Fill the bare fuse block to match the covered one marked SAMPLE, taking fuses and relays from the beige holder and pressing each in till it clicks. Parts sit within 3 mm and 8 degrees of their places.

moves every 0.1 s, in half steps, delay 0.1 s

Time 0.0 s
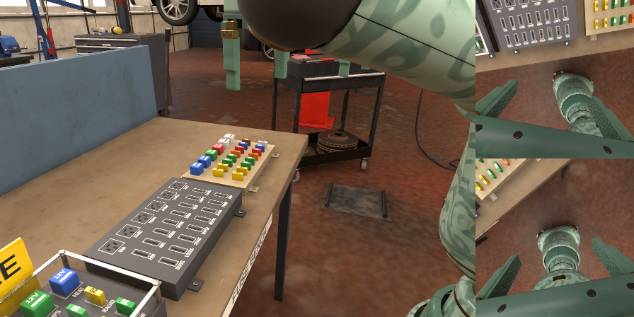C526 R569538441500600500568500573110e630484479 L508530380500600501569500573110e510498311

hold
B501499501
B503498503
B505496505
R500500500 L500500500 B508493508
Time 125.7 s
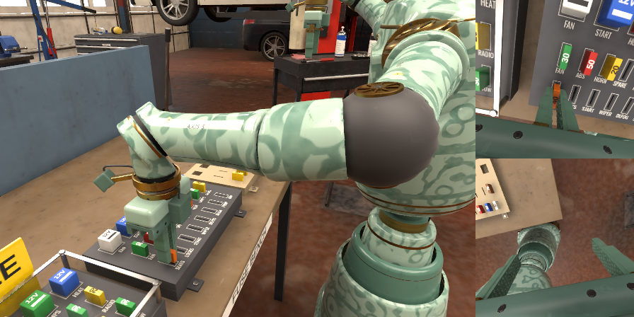C526 R559538517500600499535501594110e610495567 L469597352499600500536500593008e531530317

L502522500
L502510502
L502504500
L502500500
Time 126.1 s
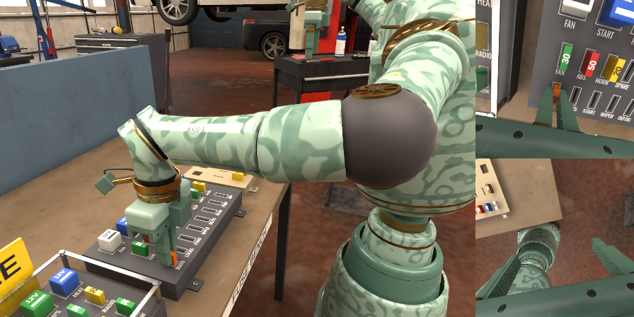C526 R559539517500600499535501594110e610495567 L469598352499600500536500593008e531530317

L502496500
hold
hold
L500498502500500500510
L500498502500500500512
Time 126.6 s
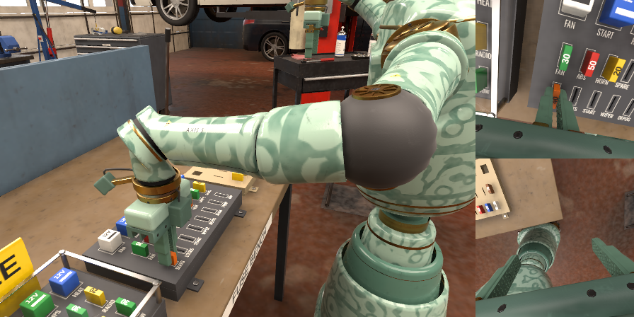C526 R559538517500600499535501594110e610495567 L469598352499600500536500593008e531530317

L502500500
L502498500
L500484500
L500466500
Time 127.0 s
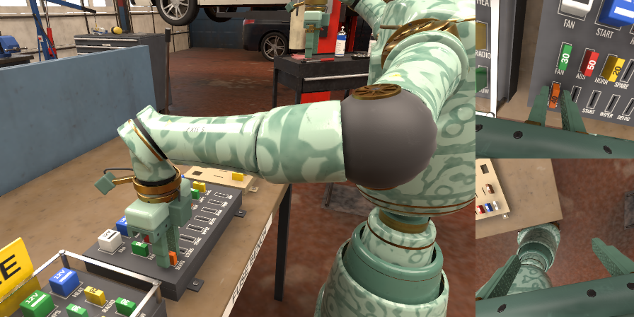C526 R559538517500600499535501594110e610495567 L469598352500600500536500593020e531530317

L504454506
L507450516
L514460539
L523474565
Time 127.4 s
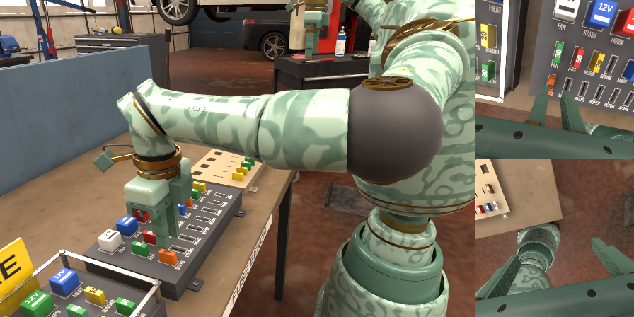C526 R559538517500600499535501594110e610495567 L470588354499600501536500593020e532528316

L532488585
L536496596
L538500600
L538500602
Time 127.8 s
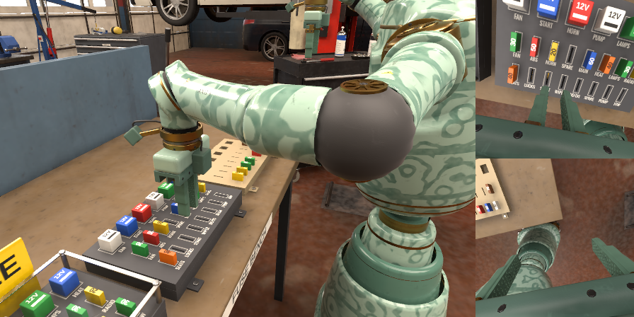C526 R559538517501600499535501594110e610495567 L477586373499600500536500593020e528530319

L540500602
L540498600502500498500e452506548
L538498600
L538498600
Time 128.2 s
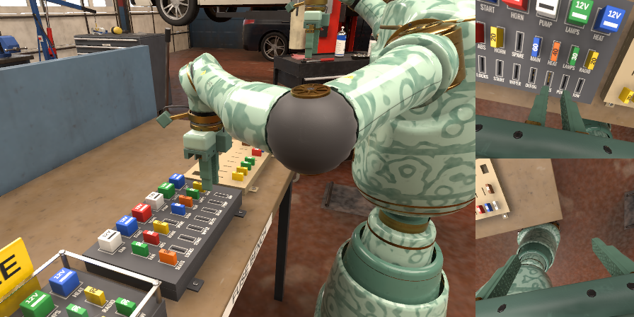C526 R559538517501600499535500594110e610495567 L485586394500600500535500593020e518532328

L538500600
L538502600500500500500
L536508596
L532518585
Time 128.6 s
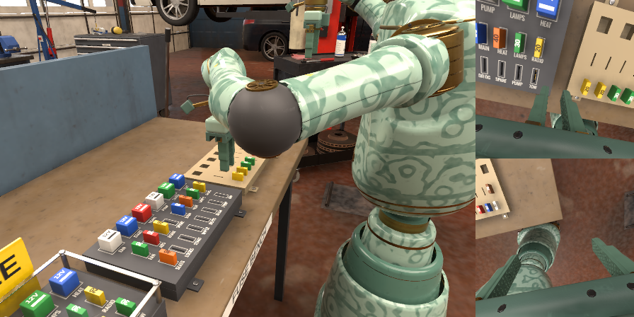C526 R559538517500600499535500594110e610495567 L493586416500600500535500594020e508534343

L525528565
L518536543
L511534520
L504528506
